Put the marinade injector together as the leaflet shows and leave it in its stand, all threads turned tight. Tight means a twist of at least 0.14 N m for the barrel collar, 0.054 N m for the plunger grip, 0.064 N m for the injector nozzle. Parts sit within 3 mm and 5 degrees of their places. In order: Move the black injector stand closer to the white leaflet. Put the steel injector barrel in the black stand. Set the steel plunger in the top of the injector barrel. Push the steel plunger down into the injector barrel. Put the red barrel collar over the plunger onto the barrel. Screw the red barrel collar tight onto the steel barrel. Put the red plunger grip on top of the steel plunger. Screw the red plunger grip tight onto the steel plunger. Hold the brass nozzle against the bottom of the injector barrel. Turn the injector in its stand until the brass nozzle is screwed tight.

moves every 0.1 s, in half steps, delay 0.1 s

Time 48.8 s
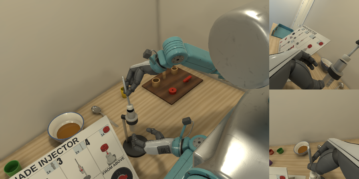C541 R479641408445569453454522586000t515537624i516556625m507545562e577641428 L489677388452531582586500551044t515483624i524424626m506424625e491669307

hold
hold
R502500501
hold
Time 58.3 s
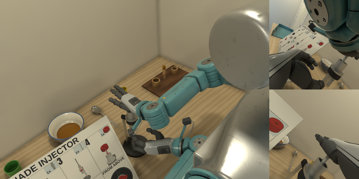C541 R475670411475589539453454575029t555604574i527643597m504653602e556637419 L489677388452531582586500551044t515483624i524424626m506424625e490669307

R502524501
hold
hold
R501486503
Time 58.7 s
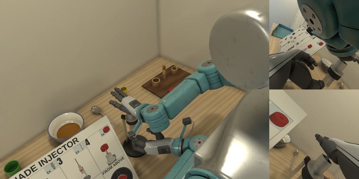C541 R475672411475589539453454575029t555604574i527643597m504653602e556637419 L489677388452530582586500551044t515483624i524424626m506424625e490669307

R504454505500502500500
R514430518500510500500e497468517
R530428531495520497500e501464522
R546454555491528495500
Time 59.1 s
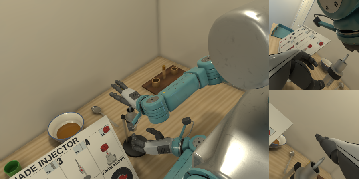C541 R478660414479590539457456579029t555604574i527643597m504653602e556632422 L489677388452531582586500551044t515483624i524424626m506424625e490669307

R559486576489534495500
R563508588487536494500
R563518588486536496500e548502525
R561522587486536496500e548500525
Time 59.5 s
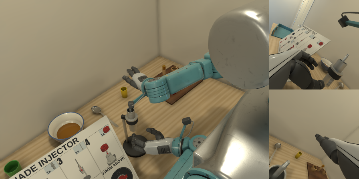C541 R491660431491594534478465591029t555604574i527643597m504653602e565632428 L489677388452531582586500551044t515483624i524424626m506424625e490669307

R561526587486536496500e547504520
R561530587487536499500e544508516
R558534588487536499500e544506513
R557538587486536500500e539506510
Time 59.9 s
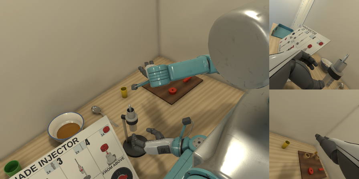C541 R504667450500597525502475597029t555604574i527643597m504653602e574633431 L489677388452531582586500551044t515483624i524424626m506424625e490669307

R558540585487536502500e535504508
R557544582487536502500e531506507
R557548582486536503500e526506504
R554552580487536506500
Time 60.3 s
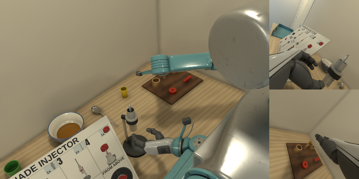C541 R517676467504599513528486595029t555604574i527643597m504653602e581634433 L489677388452531582586500551044t515483624i524424626m506424625e490669307

R551558577487534506500
R548570570488534504500
R542574561490534505500
R529570541491530506500
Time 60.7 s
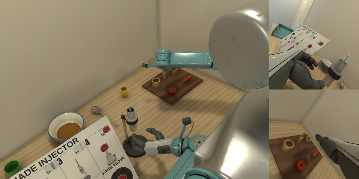C541 R527690482502600503552496585029t555604574i527643597m504653602e581637431 L489677388452531582586500551044t515483624i524424626m506424625e490669307

R514556523494522506500
R504532509
hold
R500502500502500501500
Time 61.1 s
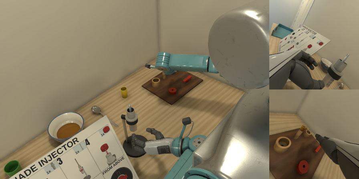C541 R529698485500600500560500580029t555604574i527643597m504653602e578638430 L489677388452531582586500551044t515483624i524424626m506424625e490669307

hold
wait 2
Rt511492504i499496506m500498502
Rt523467521i498485516m501488511
Rt515437538i498475521m502473518
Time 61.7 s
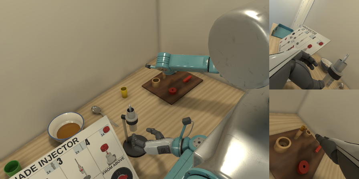C541 R529698485499600500560500580031t560600577i527642599m504652604e578638430 L489677388452531582586500551044t515483624i524424626m506424625e490669307

Rt481414546i498468522m502463518
Rt442412531m501469512
Ri499488505m501480505
Rt468471500m500490502
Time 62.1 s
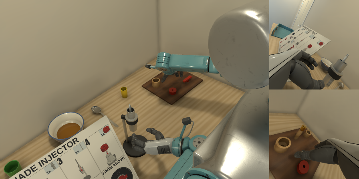C541 R529698485499600500560500580087t540508626i524607624m506613624e578638430 L489677388452531582586500551044t515483624i524424626m506424625e490669307

Rt491487497
R500502500t494502500i500499500m500495500 L498500503
R500518500t494509500i500494500m500491500 L487504518498506499500e500502496
R500538500t495515500i500491499m500487500 L476506535496512500500e498504492
